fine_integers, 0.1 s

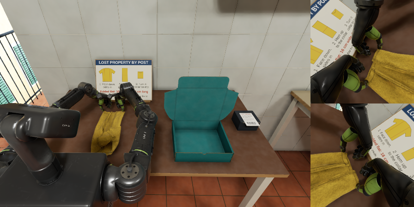R 686 -50 844, -4 -2 -100, 80 60 -5, 32, tips 15 24 124, 21 70 126, 4 70 126, -13 71 121, -28 73 110. L 683 51 846, -4 3 -100, -79 61 5, 32, tips 14 -24 124, 21 -70 125, 4 -70 125, -13 -71 122, -27 -72 110. Base. Camera -241 -301 1572, 80 1 -60, 1 -100 -1
68576,-5034,84352,-13989,-27821,599,3168,1486,2354,12427,2082,7007,12566,430,7035,12556,-1285,7059,12150,-2777,7281,10958,68286,5130,84643,13756,-27977,-649,3160,1446,-2355,12430,2126,-7024,12519,414,-7006,12510,-1275,-7080,12174,-2718,-7248,10952,0,0,0

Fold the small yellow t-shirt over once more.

68768,-4723,83420,-13985,-27825,596,3177,1500,2380,12430,2077,6943,12563,433,6988,12552,-1280,6999,12144,-2770,7211,10959,68449,5222,83711,13748,-27969,-644,3167,1459,-2331,12433,2121,-6979,12516,417,-6970,12506,-1272,-7086,12171,-2714,-7213,10952,0,-8,3
